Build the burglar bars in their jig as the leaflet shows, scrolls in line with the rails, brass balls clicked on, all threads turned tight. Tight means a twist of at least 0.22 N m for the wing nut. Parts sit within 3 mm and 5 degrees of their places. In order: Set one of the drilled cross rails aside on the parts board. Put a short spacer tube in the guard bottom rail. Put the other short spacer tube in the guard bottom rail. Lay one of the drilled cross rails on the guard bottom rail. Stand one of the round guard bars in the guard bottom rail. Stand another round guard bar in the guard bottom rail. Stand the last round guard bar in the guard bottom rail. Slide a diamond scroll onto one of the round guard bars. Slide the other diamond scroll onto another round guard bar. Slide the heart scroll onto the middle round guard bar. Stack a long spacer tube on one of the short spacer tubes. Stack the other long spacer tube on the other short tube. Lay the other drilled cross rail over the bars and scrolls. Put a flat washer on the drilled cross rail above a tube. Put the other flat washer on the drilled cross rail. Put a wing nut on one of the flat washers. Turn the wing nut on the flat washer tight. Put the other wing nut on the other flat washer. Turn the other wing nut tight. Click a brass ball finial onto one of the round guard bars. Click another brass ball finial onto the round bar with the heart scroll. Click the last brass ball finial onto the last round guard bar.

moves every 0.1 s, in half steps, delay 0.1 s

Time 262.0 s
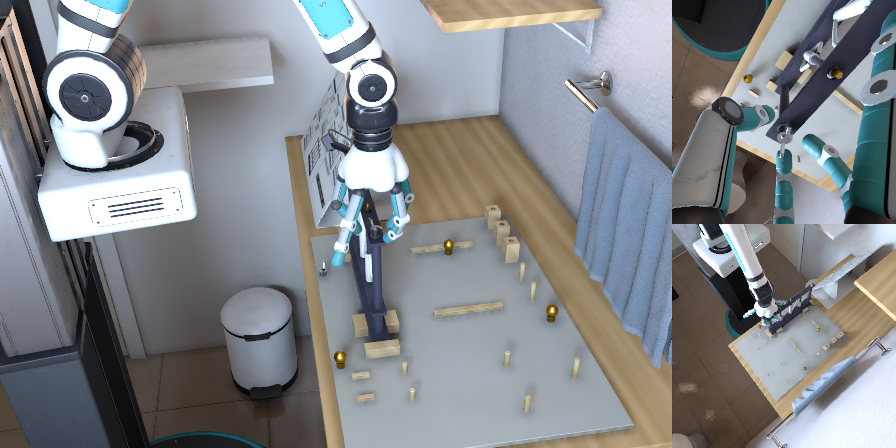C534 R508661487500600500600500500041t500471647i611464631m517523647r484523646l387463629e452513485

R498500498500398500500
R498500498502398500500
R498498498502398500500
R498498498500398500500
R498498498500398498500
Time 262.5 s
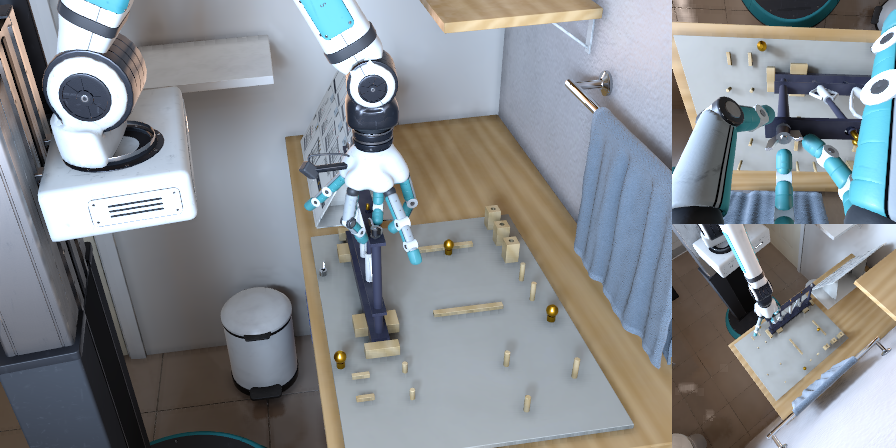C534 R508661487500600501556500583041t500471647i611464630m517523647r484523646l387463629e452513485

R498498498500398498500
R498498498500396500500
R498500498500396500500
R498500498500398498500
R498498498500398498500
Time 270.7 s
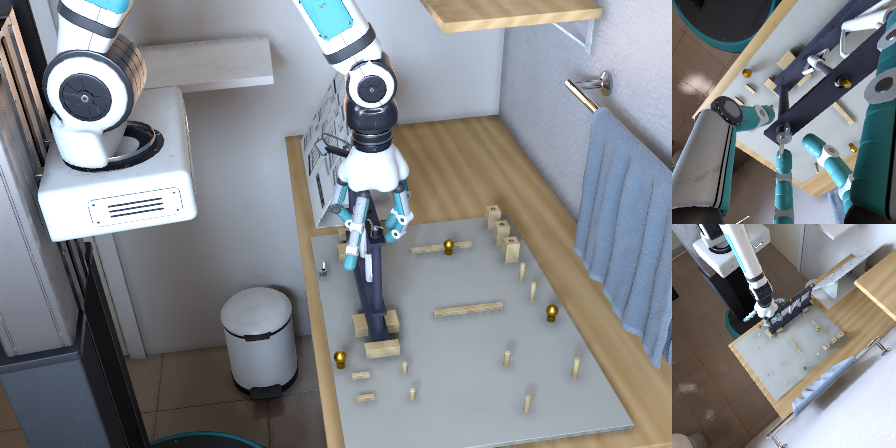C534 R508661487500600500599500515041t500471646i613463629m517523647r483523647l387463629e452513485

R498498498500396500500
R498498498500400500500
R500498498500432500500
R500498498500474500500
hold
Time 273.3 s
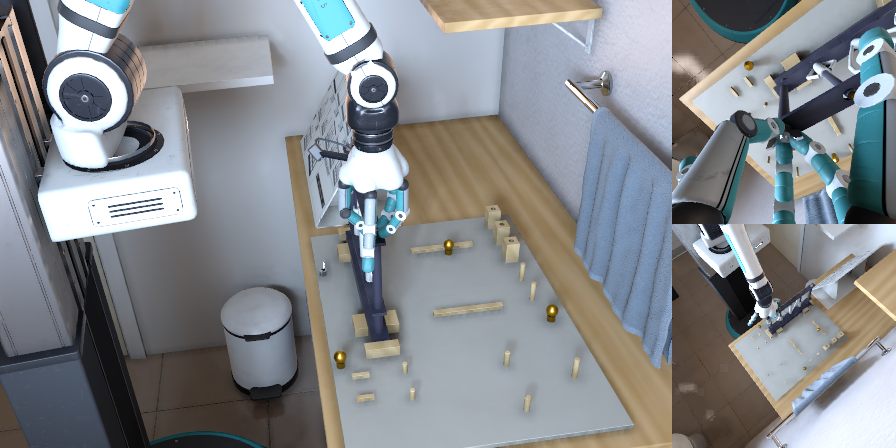C534 R508661487500600500600500497010t500487645i598468641m508511646r493510646l401468640e453513485

R498498498500602500500m492491494l504501502
R498498498500604500500i497501502l505502503
R498498500500604500500
R498498500500602500500i498501501l505502503
R498498498500602500500
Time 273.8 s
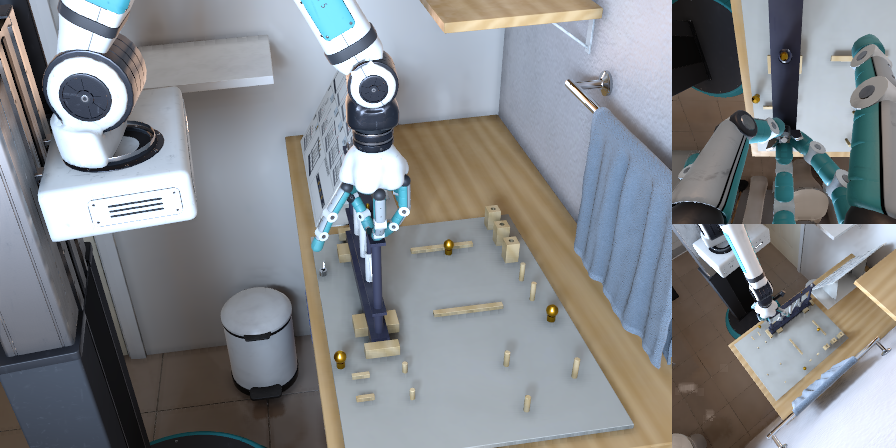C534 R508661487500600500553500415010t500487645i594470644m508511646r493510646l405470643e453513485

R498498498500602498500
R498498498500602498500
R498498498500602500500i498500501l501500500
R498498498500602500500
R498498498500602500500
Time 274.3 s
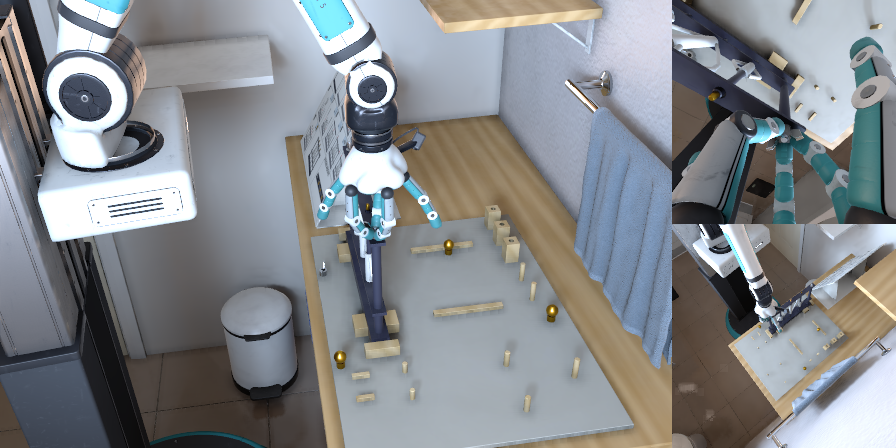C534 R508661487500600500460500408010t500487645i592470644m508511646r493510645l409470644e453513485

R498498498500602500500l502501501
R498498498500602500500
R498498498500602500500
R498498498500584500500
R498498498500542500500
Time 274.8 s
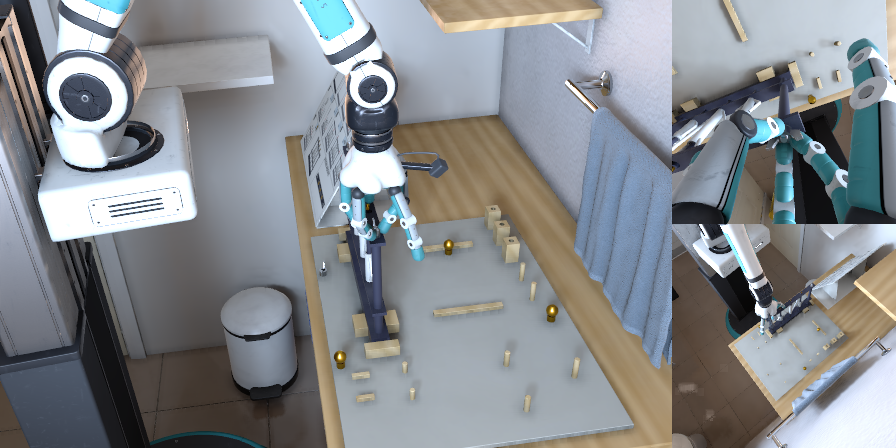C534 R508661487500600500402500480010t500487645i591470645m508511646r493510645l410471645e453513485

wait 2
Rt500509495m493493495r505494496
Rt500503498m497497498r502498498
R498498498500498500500t500499500m501500500r499500500
R498498498500494500500m501501500r499500500
R498498498502492500500r499501500
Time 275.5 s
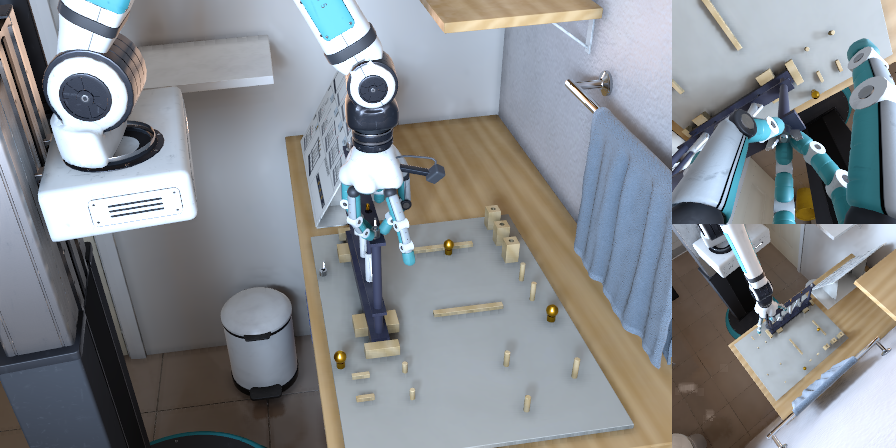C534 R508661487500600500402500480012t500486646i591470645m509511646r492511646l410471645e453513485

R498498498502490500500t500499500m500501500
R498498498500482498500t500498500m501502500r499502500
R498498498500470498500t500493500i506498496m504506500r496506500l493498496
R498498498500442500500t500489500i512496492m506508500r494509500l487496492
R500500498500412500500t500489501i513496492m507509501r493510501l482494488
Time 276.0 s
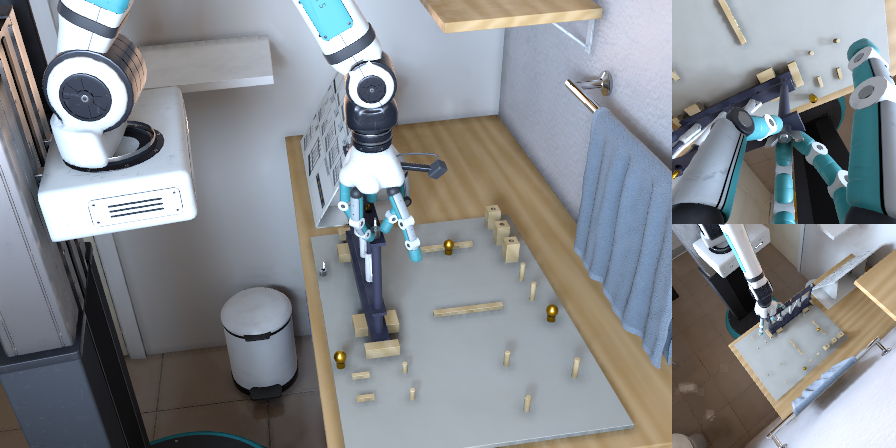C534 R508661487500600500409500459020t500481646i593470644m511515646r490514646l408470644e452513485

R500500498500400500500i513496491m505507501l485495490
R498498498500398500500i511497492m504505500l489496491
R498498498500396500500i509497493m502502500l494498494
R498498498500398500500m501501500l497499497
R498498500500398500500i503499497l498499498
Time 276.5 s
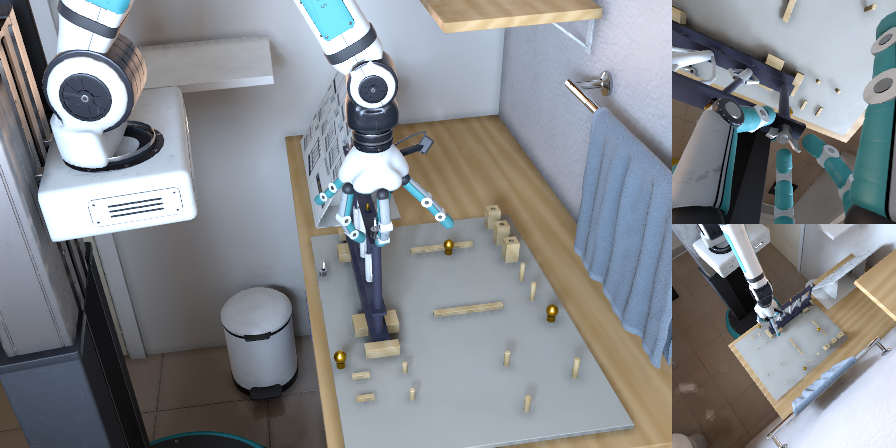C534 R508661487500600500481500402041t500472647i611464631m517523647r484523647l391465633e453513485

R498498500502398500500l498499498
R498498498502398500500l496499496
R498500496500398498500i503499497
R498500498500396498500l496499496
R498498500500396500500l498499498
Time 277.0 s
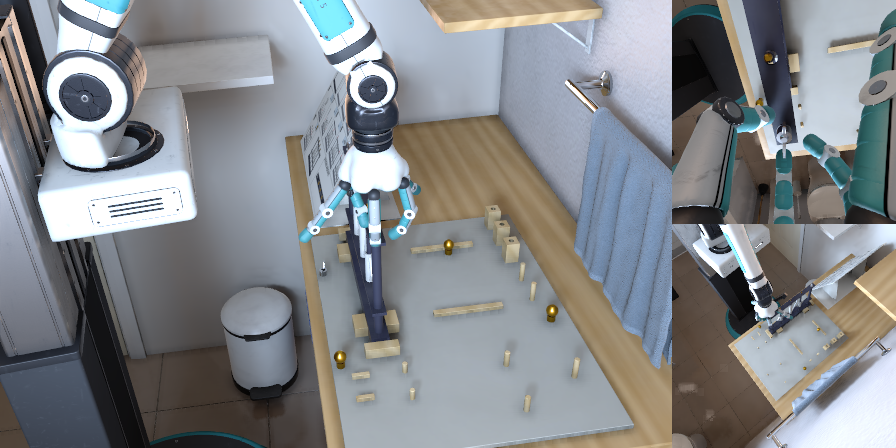C534 R508662487500600500571500429041t500472647i611464631m517523647r483523647l391465633e453513485

R498498498500398500500
R498498498500398500500
R498498498500398500500l496499496
R500498498500398500500
R500498498500398500500
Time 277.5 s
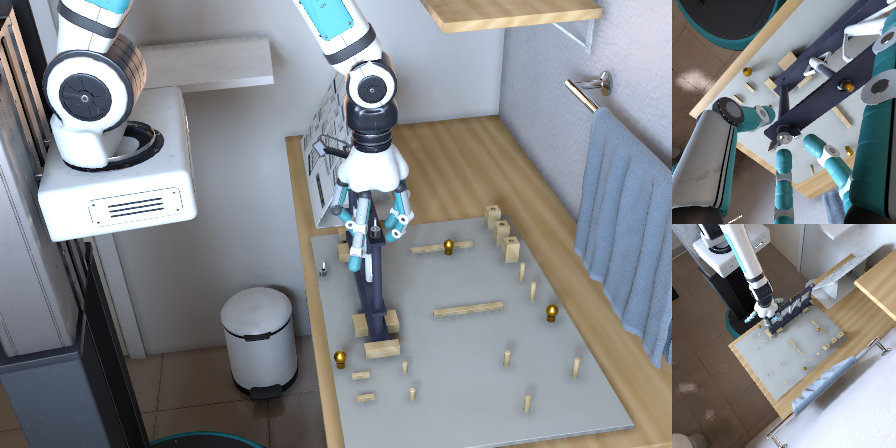C534 R508661487500600500598500520041t500472647i612464630m517523647r483523647l391465633e453513485

R498500498500398500500
R498500500500398500500
R498498500500396500500
R498498498500396500500
R498498498500398498500
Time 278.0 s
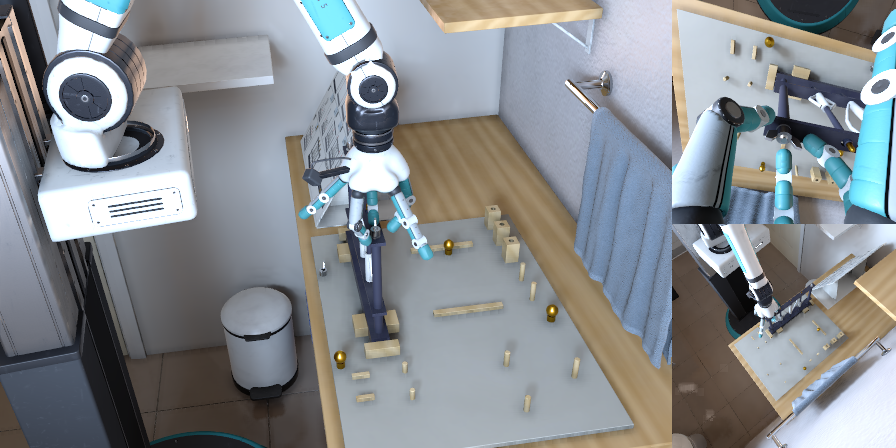C534 R508661487500600500537500593041t500472647i612464630m517523647r483523647l391465633e453513485

R498498498500398498500
R498498498500398500500
R498498498500398500500
R498498498500398500500
R498498498500398500500
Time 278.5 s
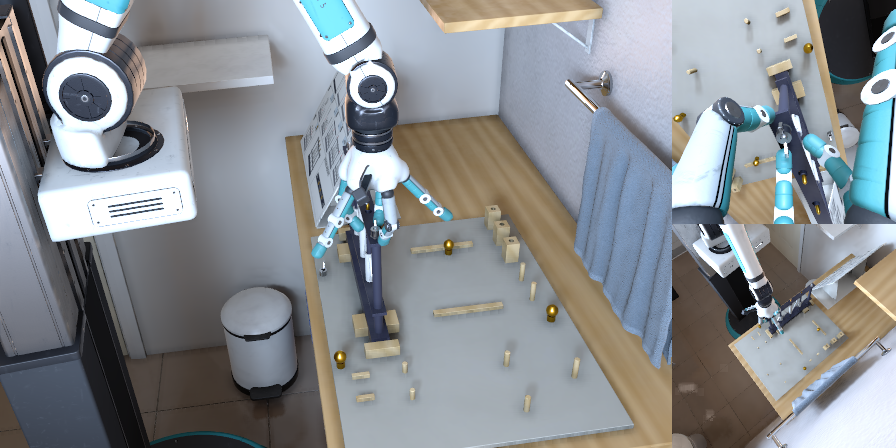C534 R508661487500600500444500583041t500472647i612464630m517523647r483523647l391465633e453513485

R498500498500398500500
R498500498500398500500
R498498500500424500500
R498498500502466500500
hold
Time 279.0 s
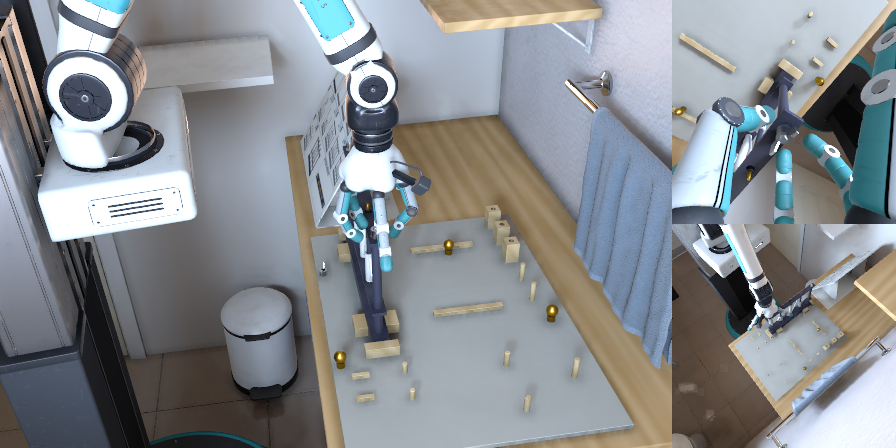C534 R508661487500600500401500514041t500472647i612464630m517523647r483523647l391465633e453513485

hold
Rt500501500i501500499m499499500l496498496
Rt500504500m497496500r502497500
Rt500508500m495494500r504494500
Rt500510500m494492500r506491500
Rt500511500m493491500r507490500
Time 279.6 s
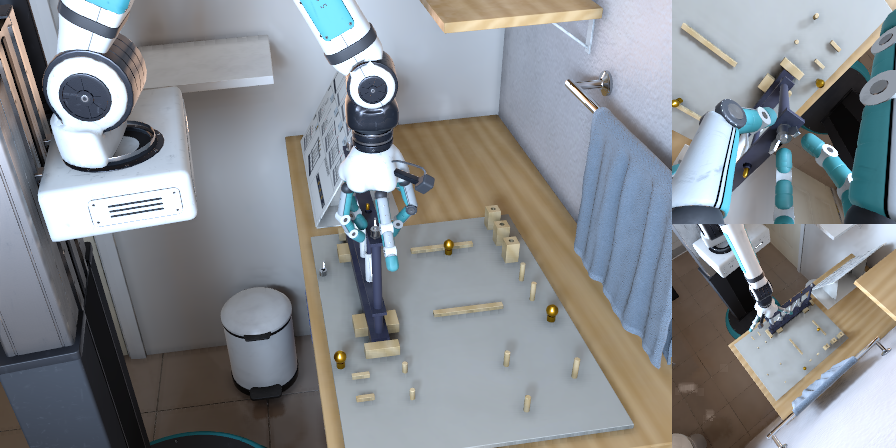C534 R508661487500600501401500514032t500477647i611464631m514520647r486520647l389464631e453513485

Rt500506500r505493500
Rt500506499m496495499r504495499
Rt500502499m499498499r502498499
Rt500507497i501500499m497496497r503496497l500500499
R498498498t500511493i498501502m495493494r506492494l503501502
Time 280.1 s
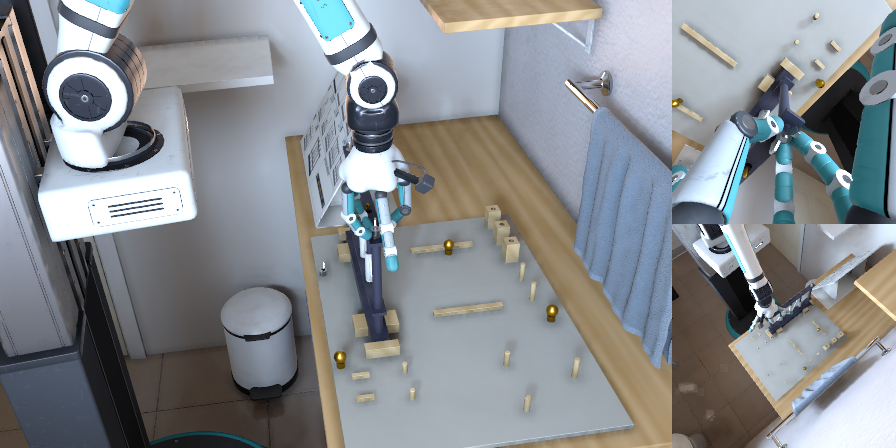C534 R508661487500600501401500514013t500486647i611464631m508512647r491512647l389464631e453513485

Rt500514492i495502505m493491493r507490493l506502505
R498498498500514500500t500513492i493502506l506502505
R498498498500536500500i493502505m494491495l504501503
R498496498500562500500i494501504l502501502
R498496498500586500500i496501503
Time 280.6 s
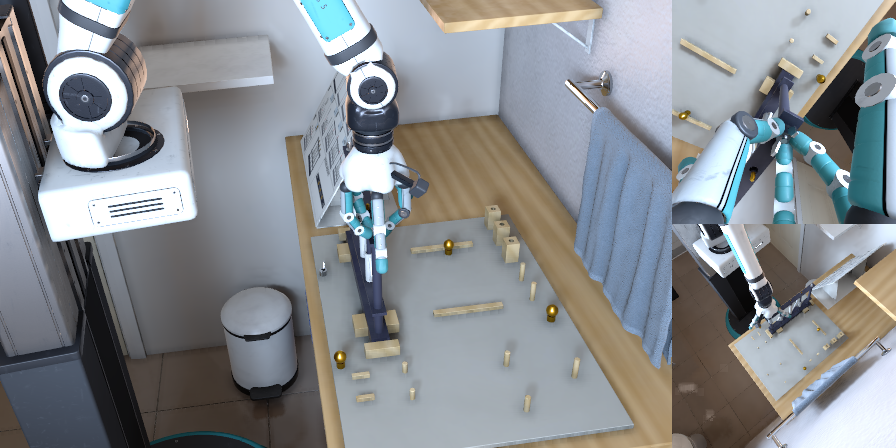C534 R508662487500600501408500540010t500487646i602467638m509510646r493511646l400467640e453513485

R498498498500600500500i494502504l501500500
R498498498500602500500m492493494r505489493
R498498498500602500500i498501501l502500501
R498498498500602500500i498501501l504502503
R498498498500602500500i498501501l505502503
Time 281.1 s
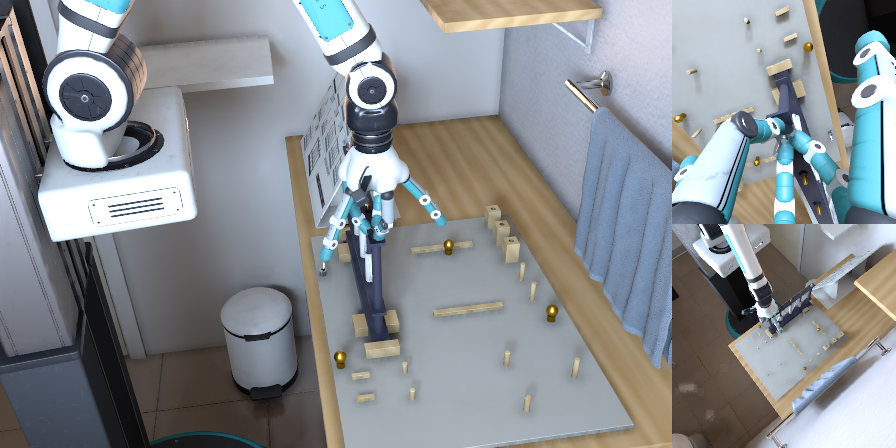C534 R508662487500600500480500598010t500488646i597469642m508510646r493511646l402468641e453513485

R498498498500602502500
R498498498500604502500i497501502m491494494l501500500
R498498498500604500500i497501502l502501501
R498496498500602500500
R498498498500602500500i499500500l503501502
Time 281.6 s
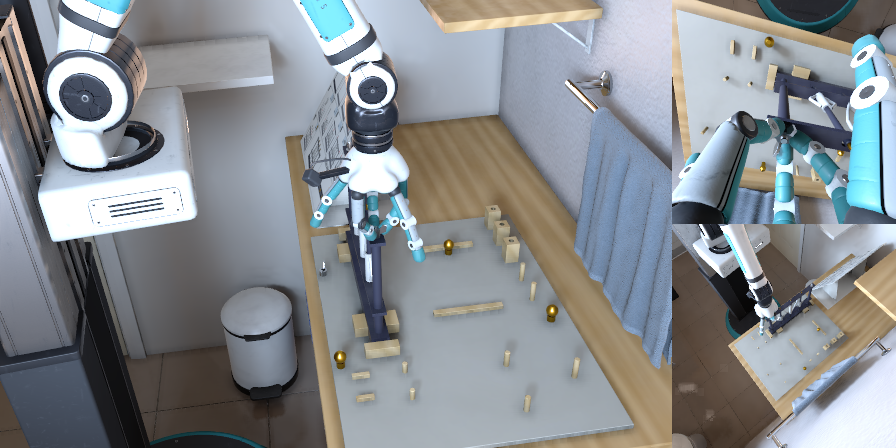C534 R508662487500600500571500571010t500488646i593470644m508510646r493511646l406470643e453513485

R498498498500602500500
R498496498500602500500
R498498498500602500500i498500501r504488493
R498498498500602500500i497501501l499500499
R498496498500604500500
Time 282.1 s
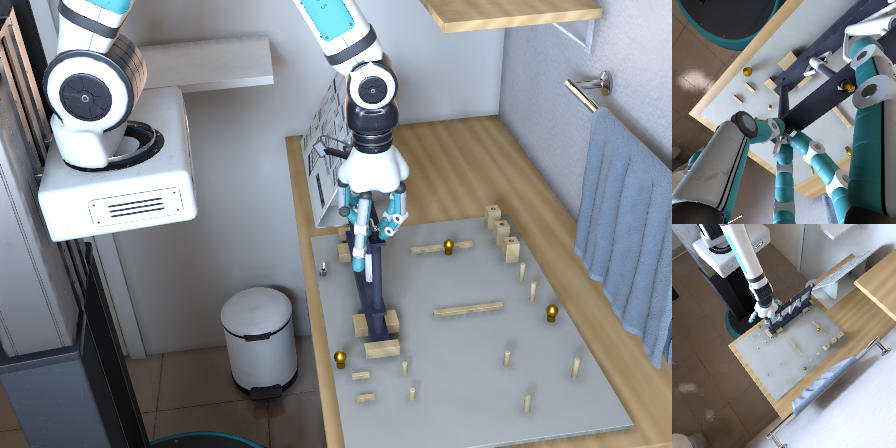C534 R508662487500600500598500481010t500488646i592470644m508510646r492511646l408470645e453513485

R498498498500604500500
R498498498500602500500i499500500m491494494l502500500
R498496498500602500500
R498498498500602500500l503501501
R498498498500602500500
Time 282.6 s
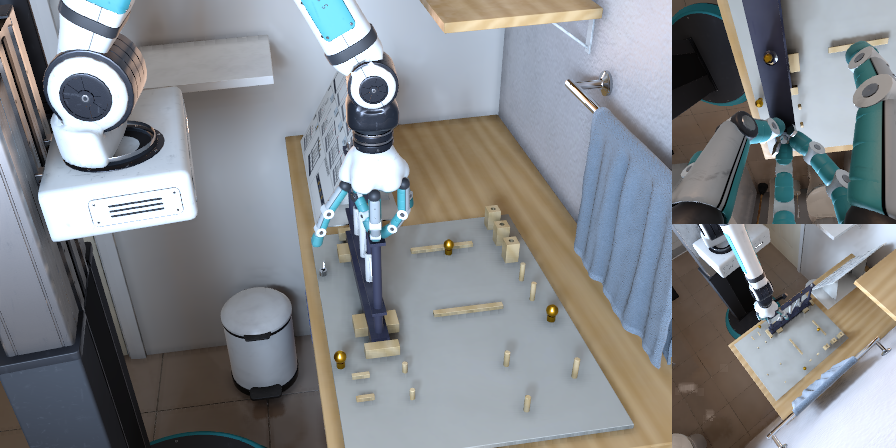C534 R508662487500600500539500408010t500488646i589471645m508510645r492511646l410471644e453513485

R498496498500602498500
R498498498500602498500
R498498498500602500500
R498496498502604500500
R498498498500604500500
